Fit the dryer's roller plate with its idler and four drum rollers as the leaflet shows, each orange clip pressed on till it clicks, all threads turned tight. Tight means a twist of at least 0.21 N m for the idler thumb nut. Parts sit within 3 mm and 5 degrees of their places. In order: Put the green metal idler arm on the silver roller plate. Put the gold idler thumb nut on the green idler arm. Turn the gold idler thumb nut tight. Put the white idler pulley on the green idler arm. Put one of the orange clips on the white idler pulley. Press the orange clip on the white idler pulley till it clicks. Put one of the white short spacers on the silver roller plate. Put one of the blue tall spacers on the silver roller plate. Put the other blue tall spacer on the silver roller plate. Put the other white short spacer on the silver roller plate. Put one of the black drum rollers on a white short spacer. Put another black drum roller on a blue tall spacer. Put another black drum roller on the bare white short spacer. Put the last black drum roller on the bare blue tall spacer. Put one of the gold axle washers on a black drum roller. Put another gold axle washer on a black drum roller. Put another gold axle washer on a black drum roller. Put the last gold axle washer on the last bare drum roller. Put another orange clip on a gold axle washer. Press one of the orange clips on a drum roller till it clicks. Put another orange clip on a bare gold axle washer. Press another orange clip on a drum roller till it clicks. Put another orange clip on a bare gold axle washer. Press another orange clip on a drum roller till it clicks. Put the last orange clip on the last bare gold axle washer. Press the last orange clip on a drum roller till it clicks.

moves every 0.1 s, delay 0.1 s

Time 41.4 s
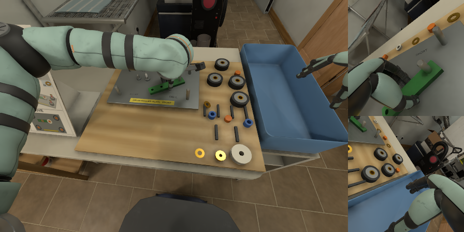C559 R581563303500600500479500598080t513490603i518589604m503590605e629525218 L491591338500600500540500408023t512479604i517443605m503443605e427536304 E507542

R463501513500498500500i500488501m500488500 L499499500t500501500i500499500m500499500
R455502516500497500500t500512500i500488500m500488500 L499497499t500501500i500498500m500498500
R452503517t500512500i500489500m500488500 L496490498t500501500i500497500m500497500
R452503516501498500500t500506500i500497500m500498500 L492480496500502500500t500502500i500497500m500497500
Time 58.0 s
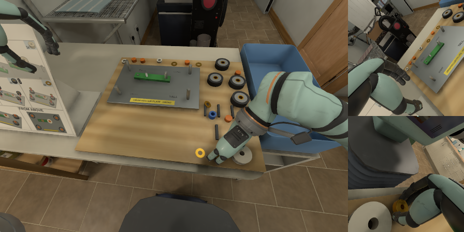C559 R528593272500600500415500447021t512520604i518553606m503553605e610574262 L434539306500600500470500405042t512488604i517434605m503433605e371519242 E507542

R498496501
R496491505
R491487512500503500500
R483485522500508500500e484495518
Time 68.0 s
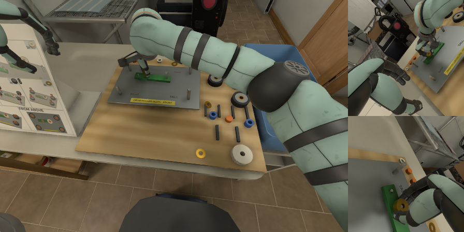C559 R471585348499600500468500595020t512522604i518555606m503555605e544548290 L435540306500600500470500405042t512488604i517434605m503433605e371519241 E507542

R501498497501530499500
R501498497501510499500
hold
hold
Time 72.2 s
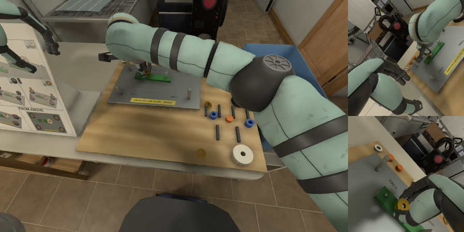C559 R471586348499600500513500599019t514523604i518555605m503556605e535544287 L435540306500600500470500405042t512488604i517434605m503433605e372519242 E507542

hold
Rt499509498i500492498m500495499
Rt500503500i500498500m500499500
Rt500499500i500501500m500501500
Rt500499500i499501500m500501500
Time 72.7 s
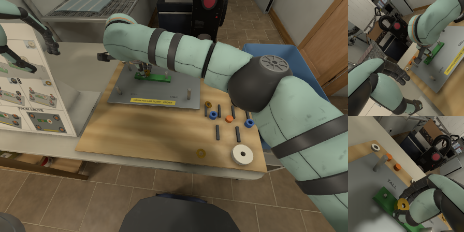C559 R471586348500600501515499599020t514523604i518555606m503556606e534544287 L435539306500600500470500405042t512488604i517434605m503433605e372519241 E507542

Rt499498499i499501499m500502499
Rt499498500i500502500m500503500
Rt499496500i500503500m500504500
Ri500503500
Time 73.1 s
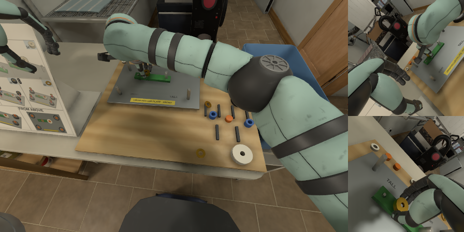C559 R471586348500600501515500599025t514520604i518558606m503558605e534544287 L435539306500600500470500405042t512488604i517434605m503433605e371519242 E507542

Rt500498500i500503500
Rt500499500
R501498498500495500500t499500500
R501498498500476500500
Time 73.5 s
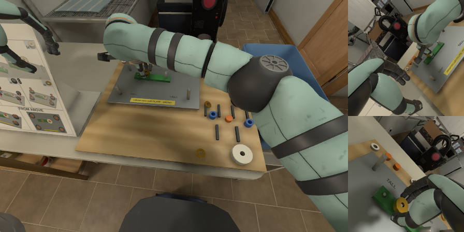C559 R471585348500600500515500599031t514518604i518561606m503561606e533544287 L435539306500600500470500405042t512488604i517434605m503433605e371519242 E507542

R501498499500457500500
R502498499500449500500
R502498499500448500500
R502498499500448500500
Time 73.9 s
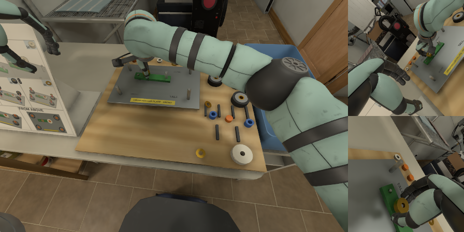C559 R471586348501600500461500592031t513518604i518562606m503561606e545548290 L435539306500600500470500405042t512488604i517434605m503433605e371519242 E507542

R501498500500449501500
R501498500500452501500
R501498499500456501500
R501499498500470501500
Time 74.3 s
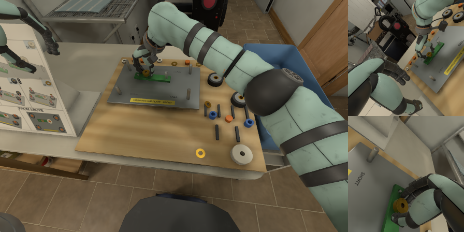C559 R471585348501600500412501547031t513518604i518562606m503561606e543552289 L435539306500600500470500405042t512488604i517434605m503433605e371519241 E507542

R501499497500488500500
R502498497
R502498497501500500500
hold
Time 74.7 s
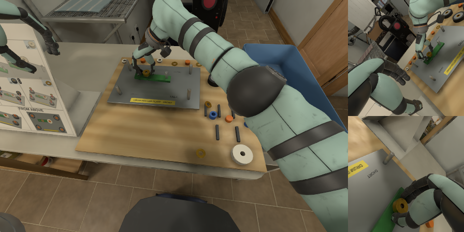C559 R471585348500600500401500513031t513518604i518562606m503561606e535549287 L435539306500600500470500405042t512488604i517434605m503433605e371519242 E507542

hold
Rt500501500i500498500m500498500
Rt500505500i500494500m500494500
Ri500494500
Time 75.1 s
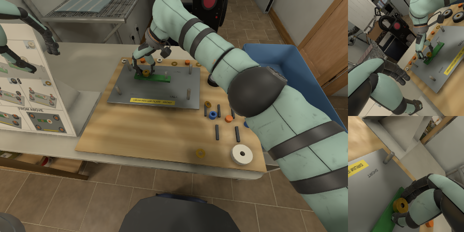C559 R471585348500600500401500513031t513518604i518561606m503561606e535549287 L435539306500600500470500405042t512488604i517434605m503433605e371519241 E507542

Ri500493500m500494500
Rt500499500i500493500m500494500
Ri500498500m500496500
Rt500506499i499495498m500498499
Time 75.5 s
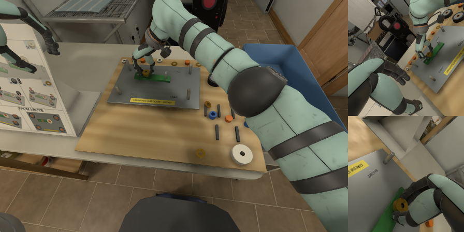C559 R471585348500600500401500513023t513520605i518556606m503555606e535549288 L435539306500600500470500405042t512488604i517434605m503433605e371519241 E507542

Rt501514497i499492497m500498498
Rt502520495i499489496m501496497
R502498499500513500500t501518495
R502498499500530500500i500488496m501494498
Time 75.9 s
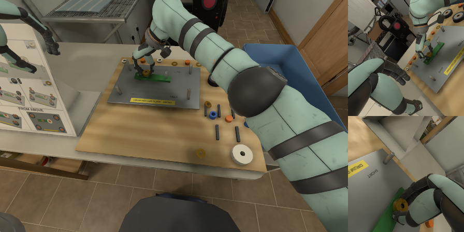C559 R471585348500600500401500513020t513521604i518555606m503554605e535549288 L435539306500600500470500405042t512488604i517434605m503433605e371519242 E507542

R502498498500540500500e532503506
R502498498500546500500m500494498
R502498498500550501500
R501498498500552501500
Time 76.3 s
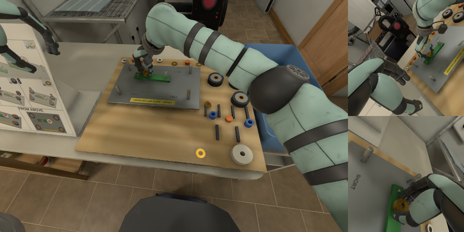C559 R471586348501600500423501564020t512522604i519554605m504555605e547550290 L435539306500600500470500405042t512488604i517434605m503433605e371519241 E507542

R501498498500553500500
R502498498501552500500
R502498498501545500500
R502498498501526500500t503516495m500492497
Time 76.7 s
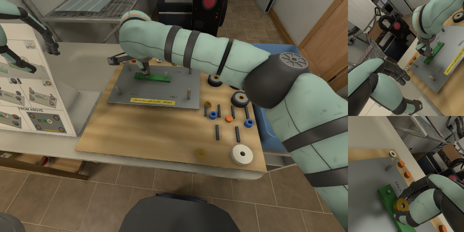C559 R471586348500600499492500600020t512522604i519554605m504555606e540544289 L435539306500600500470500405042t512488604i517434605m503433605e371519241 E507542

hold
hold
R502498498500501499500
hold
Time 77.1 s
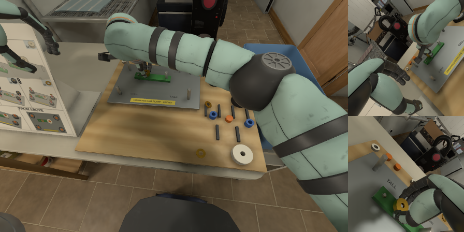C559 R471586348499600500514500599019t513522604i519554605m503554605e534543287 L435539306500600500470500405042t512488604i517434605m503433605e371519242 E507542

R501498497500500500500
hold
hold
Rt501510498i499492498m500496499
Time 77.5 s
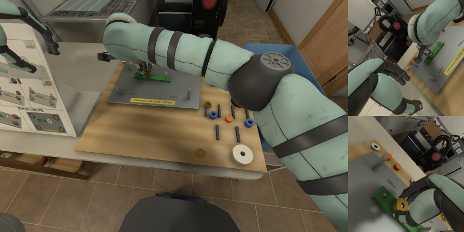C559 R471586348500600500515500599019t513522604i519555605m503554605e534542287 L435539306500600500470500405042t512488604i517434605m503433605e371519241 E507542

Rt500502500i500498500m500499500
Rt500499500i500501500m500501500
Rt500499500i500501500m500501500
R501498498t500498499i500501499m500502499
Rt500498500i500502500m500502500
Rt500496500i500505500m500505500
Ri499505500m500504500
Rt500498500i499503499
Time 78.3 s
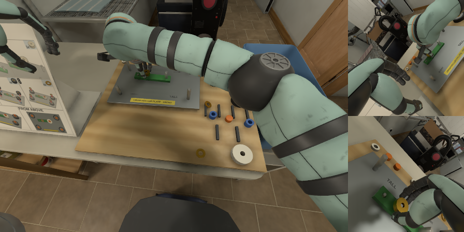C559 R471585348500600500515500599026t513520604i519558606m503558605e533542287 L435539306500600500470500405042t512488604i517434605m503433605e371519242 E507542

hold
R501498499500493500500
R501499499500474500500
R502499498500456500500
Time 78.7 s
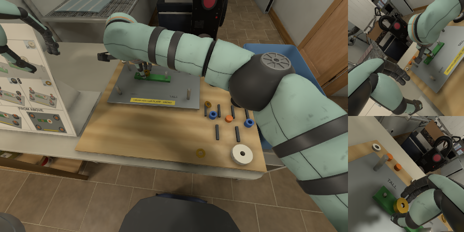C559 R471585348500600500510500599032t513517604i518562605m503561605e535543287 L435539306500600500470500405042t512488604i517434605m503433605e371519242 E507542

R503498498500449500500
R502498499500448501500
R501498499500448501500
R501498500500450501500
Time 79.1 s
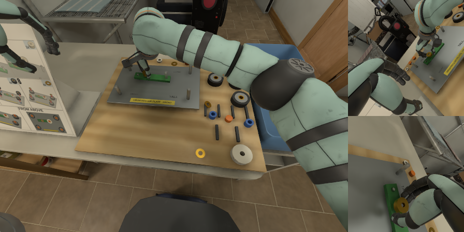C559 R471586348501600500442501581032t513517604i518562605m503561605e547549290 L435539306500600500470500405042t512488604i517434605m503433605e371519242 E507542

R501498500500454501500
R501498499500458500500
R501499498500471500500
R501500496501488500500
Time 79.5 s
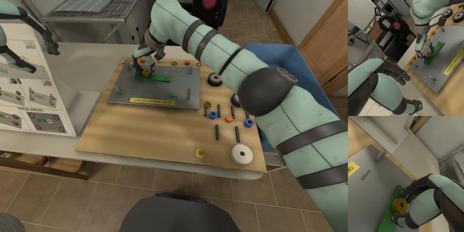C559 R471585348500600500403500524032t513517604i518562605m503561605e539550288 L435539306500600500470500405042t512488604i517434605m503433605e371519241 E507542

R502498497
R503498498500500500500
hold
hold
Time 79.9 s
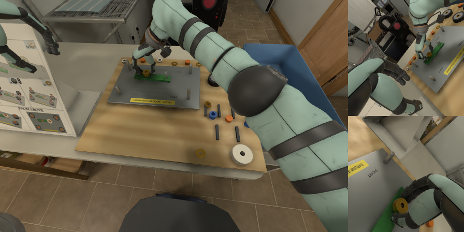C559 R471585348500600500401500513032t513517604i518562605m503561605e535548287 L435539306500600500470500405042t512488604i517434605m503433605e371519242 E507542

hold
R501498497
hold
hold
hold
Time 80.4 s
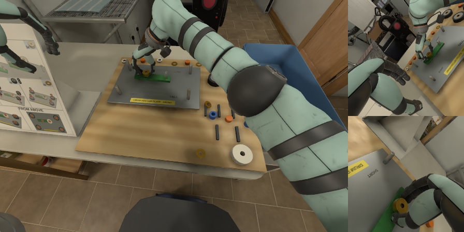C559 R471585348500600500401500513032t513517604i518562605m503561605e535548287 L435539306500600500470500405042t512488604i517434605m503433605e371519241 E507542

Rt500504501i499498501m500496500
R501498496i499496501m500495500
Rt499505500m500495500
Ri500494500m500495500
Rt500501500i500493500m500495500
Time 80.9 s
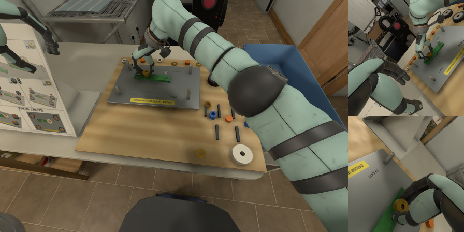C559 R471585348500600500401500513025t513520605i517558606m503557605e535549287 L435539306500600500470500405042t512488604i517434605m503433605e371519241 E507542

Ri500493500m500494500
Rt500503499i500497499m500499499
Rt500511498i500495498m500498499
Rt501517496i500492497m500497498
